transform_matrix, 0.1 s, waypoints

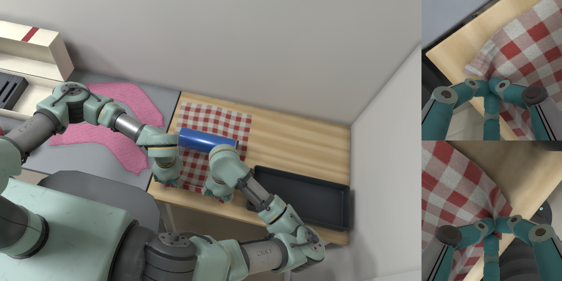R 340 -262 43, 0 0 -100, -100 -1 0, 3, tips 0 -4 146, 8 8 146, -12 6 142. L 341 -94 44, 0 0 -100, 100 0 0, 0, tips 0 4 146, 3 -8 145, -8 -5 141. Base. Camera -6 -287 1010, 48 9 -87, 26 -97 4
right matrix: 0.005 -1.000 0.005 0.340 -1.000 -0.005 0.000 -0.262 0.000 -0.005 -1.000 0.043; gripper: 0.003; thumb: 0.000 -0.004 0.146; index: 0.008 0.008 0.146; middle: -0.012 0.006 0.142
left matrix: -0.004 1.000 0.000 0.341 1.000 0.004 0.000 -0.094 0.000 0.000 -1.000 0.044; gripper: 0.000; thumb: 0.000 0.004 0.146; index: 0.003 -0.008 0.145; middle: -0.008 -0.005 0.141
base: 0.000 0.000 0.000

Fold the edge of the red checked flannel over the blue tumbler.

right matrix: 0.005 -1.000 0.002 0.340 -1.000 -0.005 0.001 -0.262 -0.001 -0.002 -1.000 0.045; gripper: 0.000; thumb: 0.000 0.009 0.138; index: -0.008 -0.005 0.135; middle: -0.006 0.004 0.138
left matrix: -0.008 1.000 -0.001 0.342 1.000 0.008 0.000 -0.093 0.000 -0.001 -1.000 0.046; thumb: 0.000 -0.009 0.138; index: -0.010 0.005 0.135; middle: -0.003 -0.003 0.138
